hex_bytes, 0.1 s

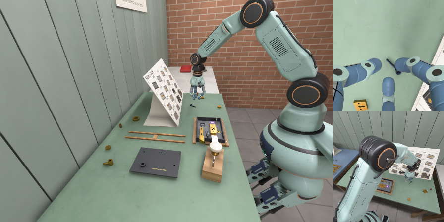R 180 428 933, -1 100 0, -88 0 48, 22, tips 0 -19 147, 17 9 147, -16 10 147. Base. Camera 524, -3 49 87, 100 6 0

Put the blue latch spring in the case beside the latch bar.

7C988A8088058019ACD8B800800800800800800800800800800800800
